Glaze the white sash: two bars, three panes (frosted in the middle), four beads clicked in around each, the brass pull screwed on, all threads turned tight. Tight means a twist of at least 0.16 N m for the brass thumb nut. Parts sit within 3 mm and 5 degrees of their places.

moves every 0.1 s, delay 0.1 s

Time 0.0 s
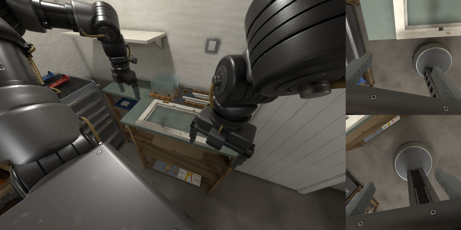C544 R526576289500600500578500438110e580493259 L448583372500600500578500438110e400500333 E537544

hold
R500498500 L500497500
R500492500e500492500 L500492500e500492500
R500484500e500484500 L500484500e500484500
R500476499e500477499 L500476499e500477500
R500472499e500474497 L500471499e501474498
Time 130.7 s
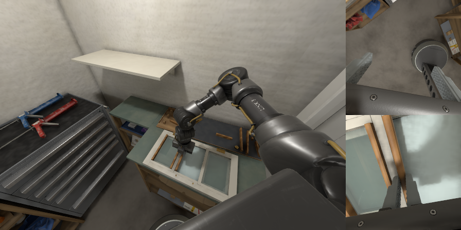C543 R515660334501600503590500456011e560555350 L351584262500600500594500533110e357501202 E479543

R498501497
R498501497499500501500
R498502499498500501500
R498504500497500501500
R498506500498500501500
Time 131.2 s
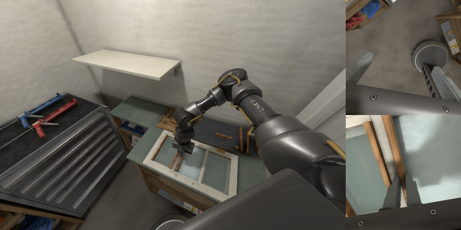C543 R514662334500600501590500457011e560556350 L350584262500600500594500533110e357501202 E479543

R499510500
R499513500
R499511499
R499511499
hold
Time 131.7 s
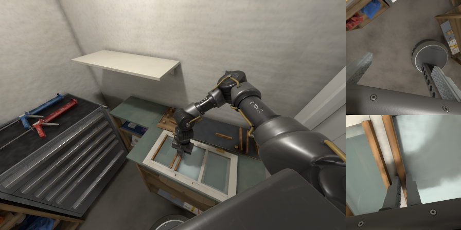C543 R513664336500600501590501457011e560558351 L350584263500600500594500533110e357501203 E479543

hold
R500505499
R500500499
R500499499
hold
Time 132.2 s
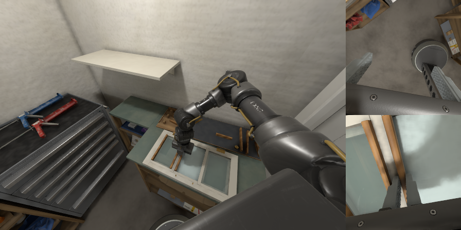C543 R514663334500600501590500457011e561558350 L350584262500600500594500533110e357501202 E479543

hold
hold
hold
R500498499500500500511
hold
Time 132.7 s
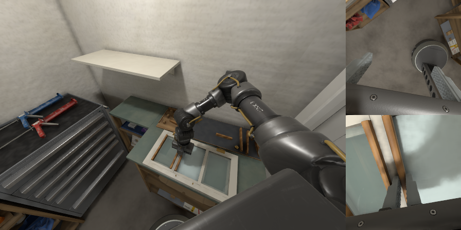C543 R514663334500600501590500457011e561558350 L350583262500600500594500533110e357501202 E479543

hold
hold
R500500500
hold
R502495501499502500500
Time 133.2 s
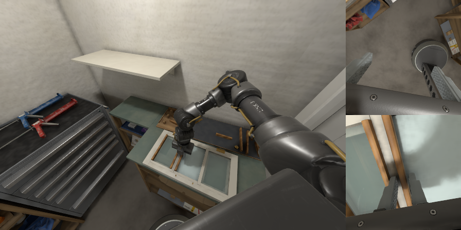C543 R514663335500600501590500457022e561558350 L350584263500600500594500533110e357501202 E479543

R505483501499506500500
R511479504500516500500
R521486506500530500500e525488499 Le500500501
R529495508500540500500
R532499510500544500500
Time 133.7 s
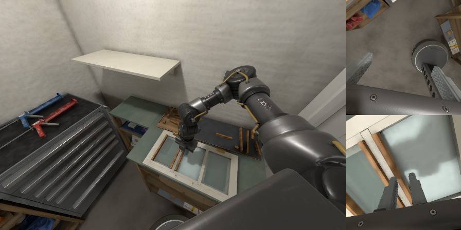C543 R521657337500600500569500427022e570553349 L351584263500600500594500533110e357501202 E479543

R532500511500544500500
R532500510500545500500
R532499509500545500500e534500492
R531498509500545500500e532498491
R531498510500545500500
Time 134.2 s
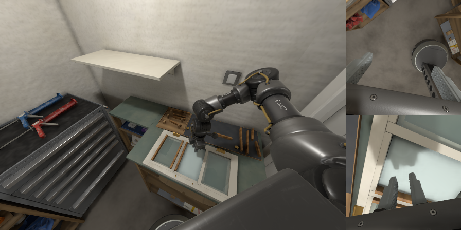C543 R535656341500600500507500400022e584554346 L350584262500600500594500533110e357501202 E479543

R532499510500545500500
R532500510500544500500
R532499510500545500500
R532499510500545499500
R531499509500545499500e526499487
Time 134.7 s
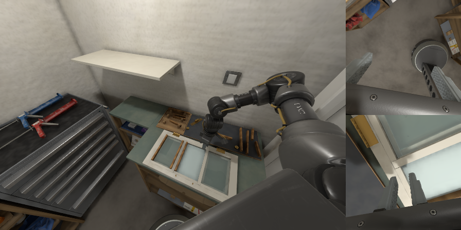C543 R551656345500600500435500424022e601554339 L350584262500600500594500533110e357501202 E479543

R531499509500545500500e526498486
R531499510500544500500
R531499510500544500500
R531499510500545500500
R531499510500545500500
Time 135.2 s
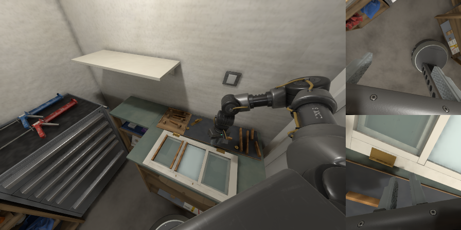C543 R567656350500600499400500491022e614555331 L350584262500600500594500533110e357501202 E479543

R532499510500545499500
R531498510500544499500
R531499510500544500500e517498486
R531499510501545500500
R531499510501545500500
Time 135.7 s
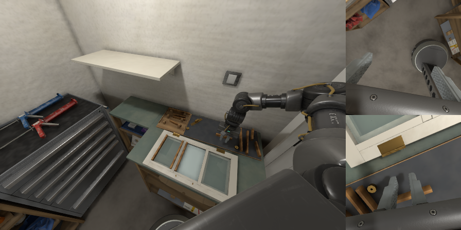C543 R582655354500600499423500563022e623555323 L350584262500600500594500533110e357501202 E479543

R531498510500544499500
R532499510500545500500
R531499509500545500500
R531499509500545500500
R531499510500545500500
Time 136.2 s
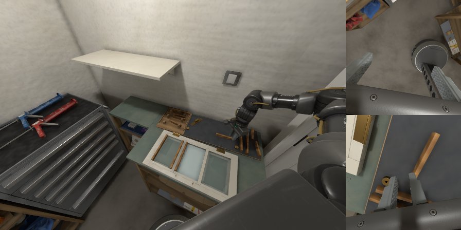C543 R598654358500600500489500599022e630556316 L350584262500600500594500533110e357501202 E479543

R532499510500545500500e506499495
R531499510500544499500
R531498510500544499500
R532499509500545500500
R531499510500544500500
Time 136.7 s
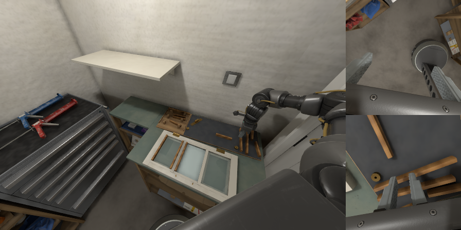C543 R614654363500600500561500579022e632557313 L350584262500600500594500533110e357501202 E479543

R531499510500545500500
R531499510500544500500
R532499510500545499500
R531499510500545499500
R530499510500544500500
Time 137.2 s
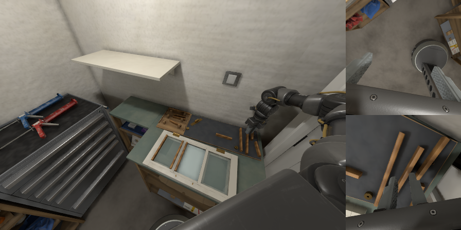C543 R630654368500600500599500513022e633559312 L350584262500600500594500533110e357501202 E479543

R530499509500543500500e493500507
R527499508500538500500
R521498507501530499500
R513499504500518499500
R506500502500508499500
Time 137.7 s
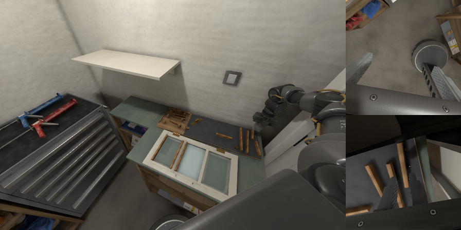C543 R642653371500600500587500451022e630559316 L350583262500600500594500533110e357501202 E479543

R501500500500502500500
hold
hold
R499513501500500500500
R499526502
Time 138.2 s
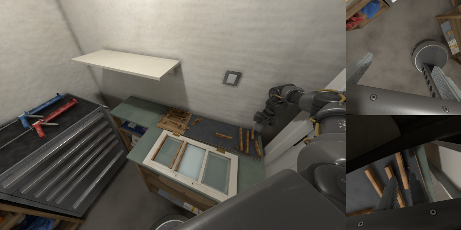C543 R643654372500600500585500448022e629560317 L350583263500600500594500533110e357501202 E479543

R499532502
R499527502
R500516500
hold
R500500499
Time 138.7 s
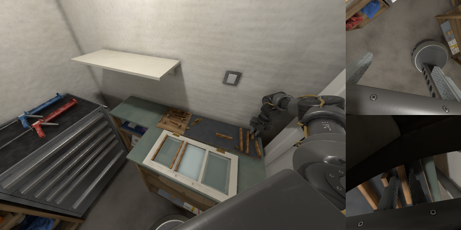C543 R643665372500600500585500448022e625566320 L350583262500600500594500533110e357501202 E479543

hold
hold
hold
R500500500500500500478
hold
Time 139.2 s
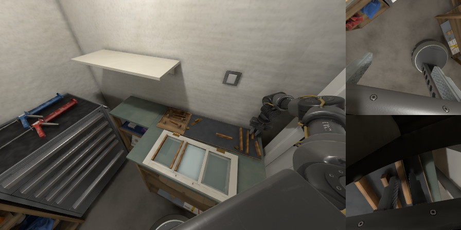C543 R643665372500600500585500448022e625566320 L350584262500600500594500533110e357501202 E479543

hold
hold
hold
hold
R500497500
R497486499
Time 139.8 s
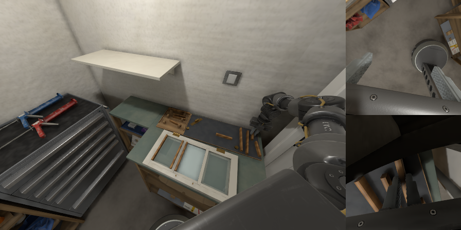C543 R643665372500600500585500448011e626566320 L350583262500600500594500533110e357501202 E479543

R490475497500497500500
R472475491500491500500
R453483484500486500500
R441492481500482500500
R437497480500481500500e505493496
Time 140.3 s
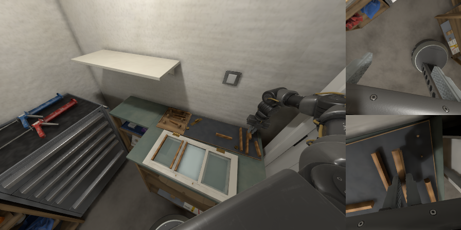C543 R630656368500600501592500460011e631560314 L350583263500600500594500533110e357501202 E479543

R436500480499480500500
R436501479499481501500
R436501479499481501500
R436500479500481501500
R435500479500480500500
